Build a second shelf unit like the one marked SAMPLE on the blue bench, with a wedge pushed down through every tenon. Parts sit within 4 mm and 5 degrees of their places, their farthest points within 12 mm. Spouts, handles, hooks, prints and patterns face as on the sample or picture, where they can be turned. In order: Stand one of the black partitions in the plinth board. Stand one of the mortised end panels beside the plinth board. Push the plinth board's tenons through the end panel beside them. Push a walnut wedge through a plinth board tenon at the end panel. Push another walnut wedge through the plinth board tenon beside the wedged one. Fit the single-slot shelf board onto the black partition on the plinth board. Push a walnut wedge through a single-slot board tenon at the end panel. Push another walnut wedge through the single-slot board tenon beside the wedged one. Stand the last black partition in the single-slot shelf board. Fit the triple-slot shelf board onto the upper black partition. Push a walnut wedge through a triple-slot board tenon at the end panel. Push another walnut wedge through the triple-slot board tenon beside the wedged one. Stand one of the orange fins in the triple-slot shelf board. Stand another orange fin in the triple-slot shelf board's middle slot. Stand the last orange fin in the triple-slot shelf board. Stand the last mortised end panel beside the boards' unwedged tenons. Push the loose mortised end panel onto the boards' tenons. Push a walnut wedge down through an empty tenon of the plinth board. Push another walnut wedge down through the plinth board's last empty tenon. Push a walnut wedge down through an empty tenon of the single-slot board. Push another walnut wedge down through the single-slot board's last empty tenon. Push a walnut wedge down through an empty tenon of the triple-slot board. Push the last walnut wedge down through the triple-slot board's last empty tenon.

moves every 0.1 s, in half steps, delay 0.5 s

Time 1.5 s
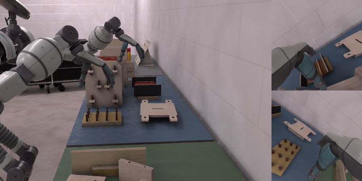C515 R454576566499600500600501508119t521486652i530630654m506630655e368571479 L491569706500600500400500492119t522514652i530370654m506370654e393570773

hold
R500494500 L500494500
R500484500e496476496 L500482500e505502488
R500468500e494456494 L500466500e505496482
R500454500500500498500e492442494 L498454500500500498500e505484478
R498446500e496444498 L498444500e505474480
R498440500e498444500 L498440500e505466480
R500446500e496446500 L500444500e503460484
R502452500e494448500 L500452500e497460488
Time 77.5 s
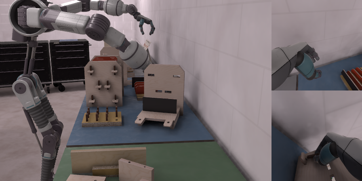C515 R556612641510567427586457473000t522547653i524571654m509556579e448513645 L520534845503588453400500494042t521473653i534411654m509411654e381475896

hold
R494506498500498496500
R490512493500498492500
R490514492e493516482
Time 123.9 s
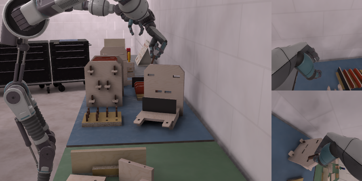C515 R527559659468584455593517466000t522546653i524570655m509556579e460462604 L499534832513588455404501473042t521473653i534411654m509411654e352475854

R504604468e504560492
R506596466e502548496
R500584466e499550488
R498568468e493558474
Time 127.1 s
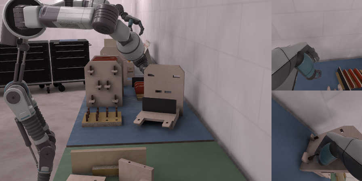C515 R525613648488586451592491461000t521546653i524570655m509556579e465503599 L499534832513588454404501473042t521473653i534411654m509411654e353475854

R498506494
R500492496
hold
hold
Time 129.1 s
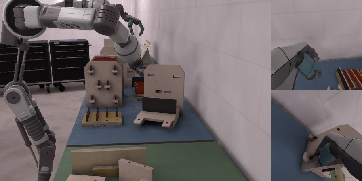C515 R523615648495586449590482461000t522546652i524570655m509556579e465504600 L499534832513588454404501473042t521473653i534411654m509411654e352475854

Rt501499500
Rt500497500i499503500
Ri499503499
Rt500498500
Ri500502499m500498504
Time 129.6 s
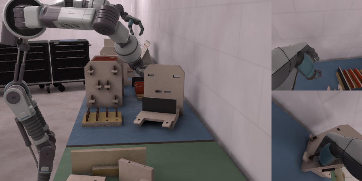C515 R523614648495586448590482461000t521544652i524572656m509556579e465504600 L499534832513588454404501473042t521473653i534411654m509411654e352475854

R500496500i500501500m500499504
R500478502t500499501m500499509
R500464502t500500501i500499500m500500511
R502462504500496504500t500503501i501495500
R502474502500494508500t500505500
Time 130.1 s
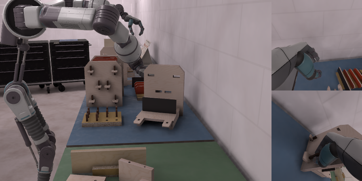C515 R523615648495586448590482461003t521542652i524575655m509556579e465504600 L499534832513588454404500473042t521473653i534411654m509411654e352475854

R502488502500494508500t500505500i500495500
R502498502500496506500t500505500i500495500
Rt500504500i500495500
Rt500505500i501495500
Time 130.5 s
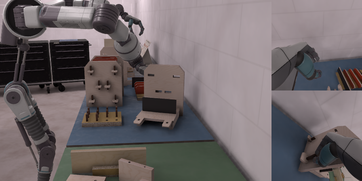C515 R523610648495586448591482462003t521541653i524575655m509554591e465502599 L499534832513588454404501473042t521473653i534411654m509411654e352475854

Rt500503499i501497499
R500500498t501508497i502491497m500500497
R500508498t500508497m500499496
R498514496t500504499i500495499m500499496e500502502
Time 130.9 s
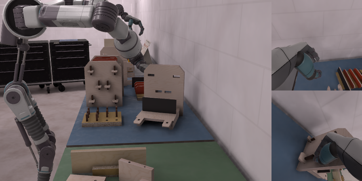C515 R524608649493585448593487465000t522547653i524569655m509554593e464500598 L499534832513588454404500473042t521473653i534411654m509411654e352475854

R496518494m500500496e500502502
R494520492t501507498i501492498
R494528492t501514495i502487495m500500497
R494538492t502516495i503485494m500500496
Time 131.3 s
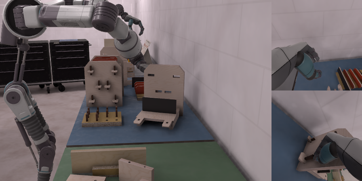C515 R524608648493585448593487465000t522550653i525566655m509554591e464500598 L499534832513588454404501473042t521473653i534411654m509411654e352475854

R496546492t502518494i503483493
R496546492m500500496
R496542492m500500497
R494544492m500501497e498530494
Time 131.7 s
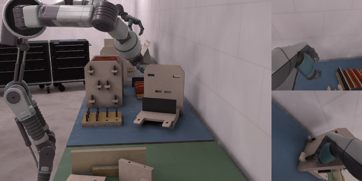C515 R523609648494585448593486465000t521549653i525565655m509554587e464500599 L499534832513588454404501473042t521473653i534411654m509411654e352474854

Rm500501498
R497536488m500501498
R498522492502500502500m500501499
Rt503513496i503484495
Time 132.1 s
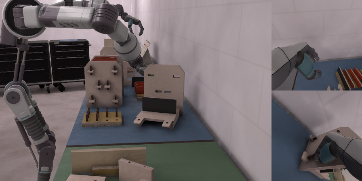C515 R523612648494585448593485465000t520552653i525566655m509554582e465503599 L499535832513588454404501473042t521473653i534411654m509411654e353475854

Rt502508498i502489497m500500501
Rt502505499i501492498m500499503
Rt501501500i500498499m500499506
R498522494m500499508
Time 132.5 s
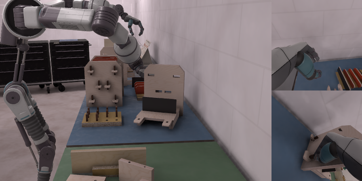C515 R523615648494585448593485465000t520552653i525566655m509555579e465506599 L499534832513588454404501473042t521473653i534411654m509411654e353475854

R498524494t502508498i502489497
R498524494t502507498i501490497
Ri502489497
Rm500500499
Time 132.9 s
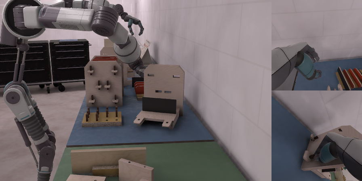C515 R523615648494585448593485465000t520551653i525566656m509555581e465506599 L499534832513588454404501473042t521473653i534411654m509411654e353475854

hold
hold
R496526494
R496530494
hold
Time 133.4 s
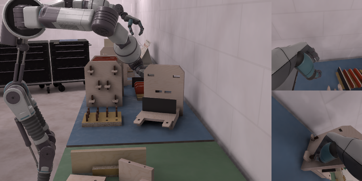C515 R523615648494585448593485465000t519552653i525567656m509554588e465506599 L498534832513588454404501473042t521473653i534411654m509411654e352475854

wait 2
R496512496t503505499i501492498
R498496500t502498499i500500499m500500503
R501482516t502490500i499508500m500500505
R504468532502496502500t502488500i499509499m500500505
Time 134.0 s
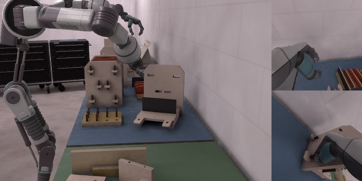C515 R523616648494585448592485465000t519551653i525567656m509554587e465506599 L498534832513588454404501473042t521473653i534411654m509411654e353475854

R502458542502492502500i499511499e505472516
R494458538502490504500
R492470530502490504500
R495484520i500501500
R500496508500496502500
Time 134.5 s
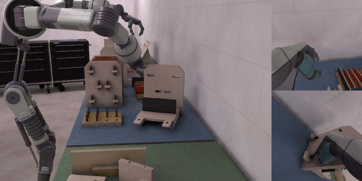C515 R523613650493585448593487465000t521546653i524569656m509554591e465505599 L500534832513588455404500473042t521473653i534411654m509411654e352475854

hold
R500504500500500500500
hold
R500502500
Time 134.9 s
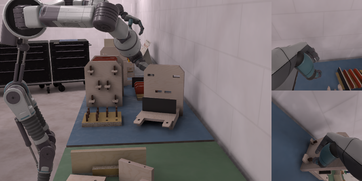C515 R523606656495586449595488471006t522539653i524577655m509554592e465500600 L499534832513588454404501473042t521473653i534411654m509411654e352475854

hold
hold
R500506500
hold
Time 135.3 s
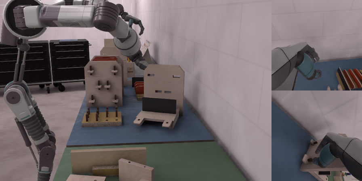C515 R523605657495586449595489472007t522539653i524577655m509554592e465500600 L499534832513588455404501473042t521473653i534411654m509411654e352475854

hold
hold
hold
Rt499495501i500508502m500500505
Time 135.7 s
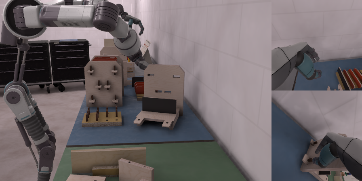C515 R523605657495586449595489472007t522539653i524577655m509554592e465500600 L499534832513588454404501473042t521473653i534411654m509411654e352475854

Rt499479503i501521503m499503524
Rt500463501i504533502m498529550
Rt501459498i507538498m500567553
Rt501469496i507527497m502563534
Rt500481497i506517497m502541511
Ri504508498m501520500
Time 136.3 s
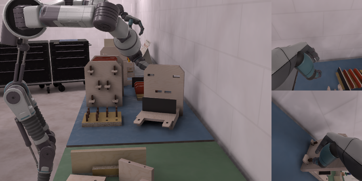C515 R523605658495586449595489472008t521538654i524579655m509554594e465500600 L499534832513588454404501473042t521473653i534411654m509411654e352475854

Ri502504499
hold
R493492510500496502500t500503501i500497500m500495500
R482478529502490504500t500507501i500492500m500490500
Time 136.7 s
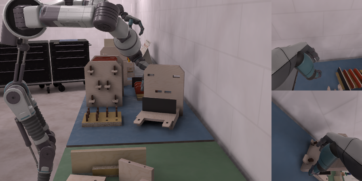C515 R523605657495586449595489472101t522495654i530621656m508610654e465500600 L499534832513588454404501473042t521473653i534411654m509411654e352475854

R471458553504480504500t500510501i500490500m500488500e500470502
R460444572506472506500t500511501i500491500m500489500e500460506
R454436586508468508500t500510500i500490500m500489500e500458506
R451436590507468510500t500510500i500490500m500489500e501462512
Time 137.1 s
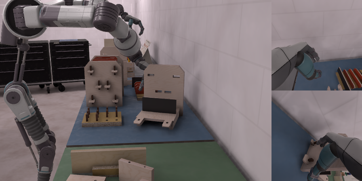C515 R523605657495586449595489472119t521486652i534629654m509630654e465500600 L499534832513588454404501473042t521473653i534411654m509411654e352475854

R453440592507468510500t500511500i500489500m500489500e503464516
R455440592507466510500t500511500i500490500m500489500e503464518
R457438594507466510500t500511500i500489500m500489500e503466520
R455440594507466510500t500510500i500489500m500489500e503468524
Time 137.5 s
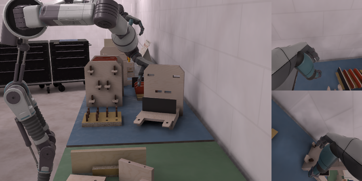C515 R518598667499587451598492484100t521497653i534618654m509617654e465495601 L499534832513588454404501473042t521473653i534411654m509411654e352475854

R457442596507466510500t500510500i500489500m500489500e503468526
R457444596507464510500t500509500i500489500m500489500e503472528
R459448600507464510500t500509500i500489500m500489500e504474530
R459450600509464510500t500510500i500495500m500495500e504478532
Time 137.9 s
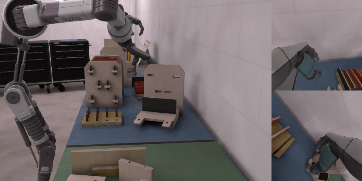C515 R509585686504590456600499507073t521510653i533604655m509603654e466487604 L499534832513588454404500473042t521473653i534411654m509411654e352475854

R463452602509464510500t500510500i500495500m500496500e504480536
R463452602509462510500t500501500i500498500e504482538
R463456604509462510500t501505498i500494499m500495499e504486542
R461462604509462512500t500502500i500499500m501500500e506492544
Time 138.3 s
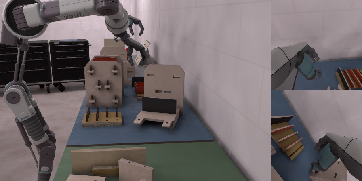C515 R501573705509592462595504531047t521522653i533590655m509589654e466481609 L499534832513588454404501473042t521473653i534411654m509411654e352475854

R461468606509462512500t500504500i500499500m500499500e506498548
R457478606509460510500t500508499i500497500m500497499e507504550
R453486606509460510500t500501500i500501500m500501500e507512554
R447496605509462510500e507518558
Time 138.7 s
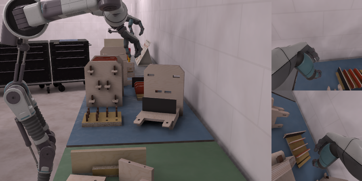C515 R493563726511594469583508555030t521532654i533583655m509582655e467476617 L499534832513588454404501473042t521473653i534411654m509411654e352475854

R445504603509462510500e507524562
R441512601509462510500e507530564
R437524597509464512500e507540564
R437528595509464510500e503542566
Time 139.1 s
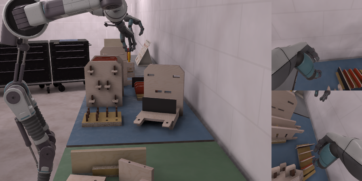C515 R485556748512597478564510576023t522536653i533580654m509579654e469475628 L499534832513588454404501473042t521473653i534411654m509411654e352475854

R435536593509466510500e501546568
R433542589509466510500t500499500e498552570
R432550585507468510500e496558570
R432552583508468508500e492560572
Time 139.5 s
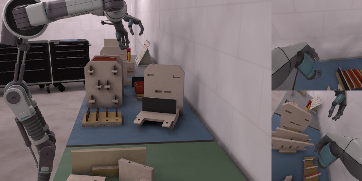C515 R473557769510599486541509591025t521536653i534581654m509581654e470478641 L499534832513588455404500473042t521473653i534411654m509411654e353475854

R436552577508472508500e489560568
R443550563508476506500e489556558
R458542546506484504500
R475536525504490504500
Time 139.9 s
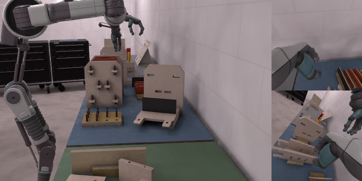C515 R460563788505600493517506598026t521535653i534581654m509581654e470487655 L499534832513588455404500473042t521473653i534411654m509411654e353475854

R492524510
hold
hold
hold
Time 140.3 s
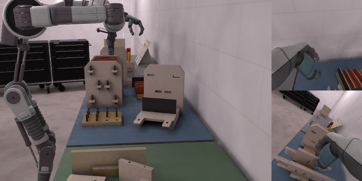C515 R447573804501600498497502600026t521535653i534582654m509581654e468498669 L499534832513588454404501473042t521473653i534411654m509411654e352475854

R500502500
R500506500
R502522500
R502542500
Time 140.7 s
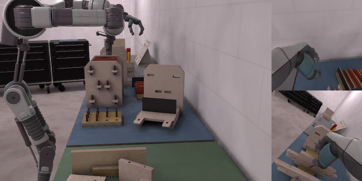C515 R443578808499600499492500600026t521535653i534582654m509581654e467503672 L499534832513588454404501473042t521473653i534411654m509411654e352475854

R500560498e496528506
R500566498
R502564500500500498500
R500568500
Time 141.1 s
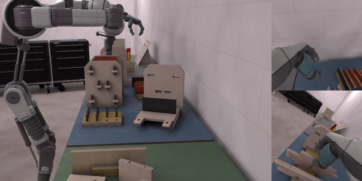C515 R443579808499600500492500600026t521535653i534582654m509581654e467503672 L499534832513588454404501473042t521473653i534411654m509411654e352475854

R500566498
R502562498e496534504
R500550498e496524504
R500536500
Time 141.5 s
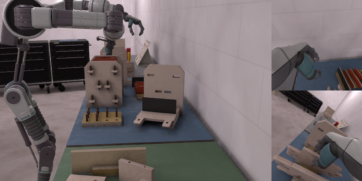C515 R444589808499600500492500600026t521535653i534582654m509581654e467508673 L499534832513588454404501473042t521473653i534411654m509411654e352474854

R500518500
hold
hold
Rt500501500i500499500m500499500
